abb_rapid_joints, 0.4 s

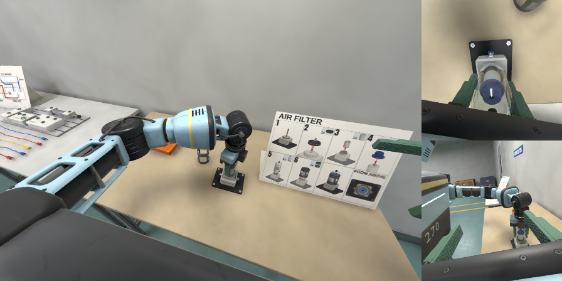R joints 34 43 17 125 -51 79 -40, 341 -230 1226, 6 100 -7, 99 -5 10, 110. L joints 94 15 -85 85 -101 91 141, 491 34 952, 0 0 -100, 95 -32 0, 50. Torso joints 481. Base. Head 15 42. Camera 140 22 1409, 71 20 -67, 26 -96 0
T_ROB_R: MoveAbsJ [34.3,42.7,16.5,124.9,-51.3,78.7,-39.7], vmax, fine, tool0;
T_ROB_R: g_MoveTo 110.0;
T_ROB_L: MoveAbsJ [94.4,15.3,-84.6,85.4,-101.3,91.5,141.0], vmax, fine, tool0;
T_ROB_L: g_MoveTo 50.3;
Set_torso [481.1];
Set_base [0.0,0.0,0.0];
Set_head [15.3,42.2];

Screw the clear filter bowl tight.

T_ROB_R: MoveAbsJ [34.3,42.7,16.5,124.6,-51.3,78.8,-39.8], vmax, fine, tool0;
T_ROB_L: MoveAbsJ [96.1,15.1,-87.0,84.8,-99.6,89.6,89.8], vmax, fine, tool0;
T_ROB_L: g_MoveTo 40.6;
Set_head [15.2,42.2];
